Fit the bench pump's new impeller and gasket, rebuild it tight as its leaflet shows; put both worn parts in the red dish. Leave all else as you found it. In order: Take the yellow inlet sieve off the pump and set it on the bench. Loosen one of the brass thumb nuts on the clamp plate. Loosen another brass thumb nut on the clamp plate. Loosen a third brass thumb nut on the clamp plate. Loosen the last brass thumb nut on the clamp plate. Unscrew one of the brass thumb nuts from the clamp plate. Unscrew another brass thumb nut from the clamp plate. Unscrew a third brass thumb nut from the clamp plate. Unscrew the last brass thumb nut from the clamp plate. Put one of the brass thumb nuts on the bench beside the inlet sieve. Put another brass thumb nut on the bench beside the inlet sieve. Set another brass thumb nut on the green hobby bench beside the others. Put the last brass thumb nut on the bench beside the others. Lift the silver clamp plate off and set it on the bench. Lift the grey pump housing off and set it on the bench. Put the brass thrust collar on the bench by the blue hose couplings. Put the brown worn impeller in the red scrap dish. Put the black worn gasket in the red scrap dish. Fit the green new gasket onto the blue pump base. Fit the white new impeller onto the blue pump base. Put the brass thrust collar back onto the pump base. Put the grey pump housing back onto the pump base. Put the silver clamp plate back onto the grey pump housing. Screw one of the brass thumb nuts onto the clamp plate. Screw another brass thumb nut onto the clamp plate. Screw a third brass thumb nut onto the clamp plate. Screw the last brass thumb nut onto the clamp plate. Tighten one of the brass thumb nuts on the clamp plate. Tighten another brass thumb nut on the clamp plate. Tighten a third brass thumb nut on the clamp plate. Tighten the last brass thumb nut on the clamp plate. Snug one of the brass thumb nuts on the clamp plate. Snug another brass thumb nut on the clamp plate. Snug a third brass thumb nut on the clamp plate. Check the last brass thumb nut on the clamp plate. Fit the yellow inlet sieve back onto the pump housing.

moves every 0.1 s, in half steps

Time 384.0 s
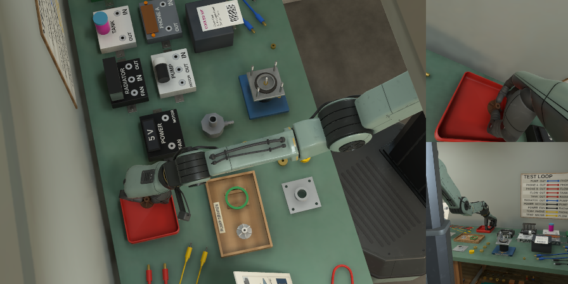C570 R456895355500600500401500510013t522533629i524575632m508554578r487551569e569820374

Rt500492500i498510499m500500507r500499506
Rt500493500i498509499m500499509r500499506
Rt500497499m500500507r500499506
Rm500500505r500498505
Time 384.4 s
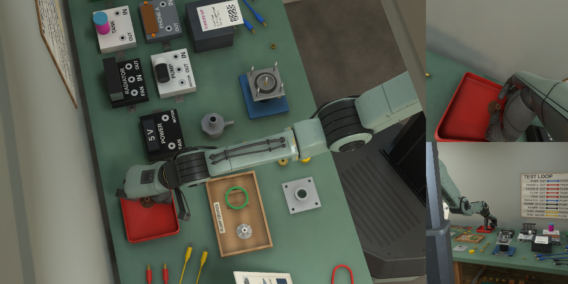C570 R456895355500600500401500510024t522526629i522585631m508553587r487550576e569820374

Rt500501500
Rr500499502
Rr500500501
Rt500501500
hold
R500496500
R500490500i500500499
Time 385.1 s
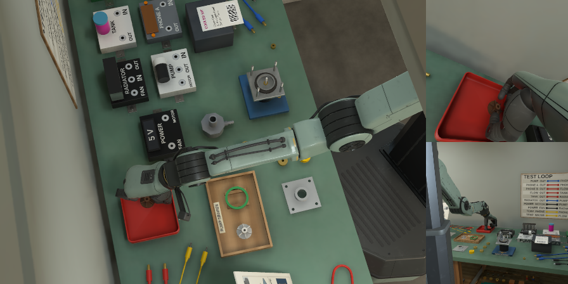C570 R456895355500600500401500510023t522527629i522585631m508553589r487548579e569820374

R500482500
R500474500
R500462500i500500501
R500454500
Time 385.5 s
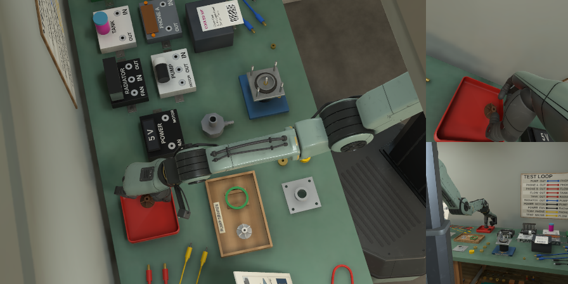C570 R456889355500600500401500510022t522528629i522585630m508553589r487548579e570822375

R502468500
hold
hold
hold
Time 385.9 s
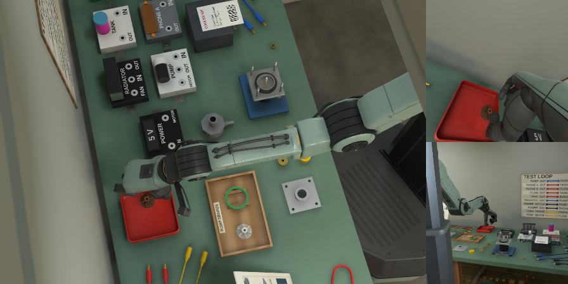C570 R457885355500600500401500511022t522528629i522585631m508553589r487548579e571822375

hold
hold
R500478500t500497500i500503500
R502456500t499493503i499506502
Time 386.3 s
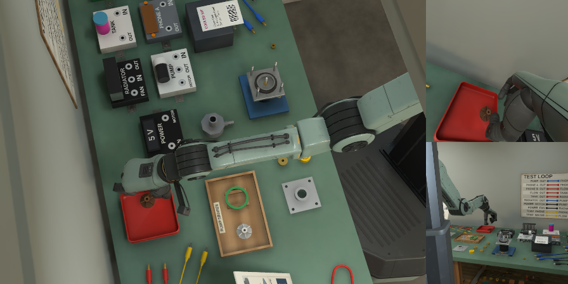C570 R456882355500600500401500510024t522526629i522587631m508553589r487548579e571822375

R516448502500498500500t497492506i498508505
R536450504
R555456513500496500500
R569462516500494500500
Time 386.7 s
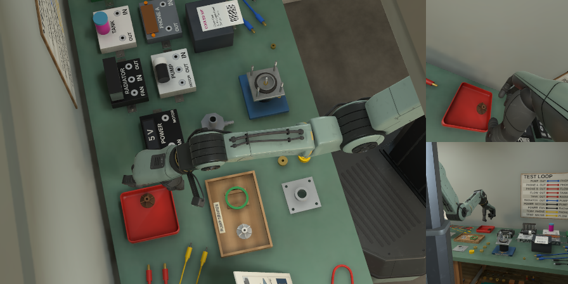C570 R466871357499600500400499508035t519519635i521594636m508553589r487548579e578828376

R578468523500494498500
R585472530500494496500t501500500
R590474539500492496500
R589476545500492498500t501500500
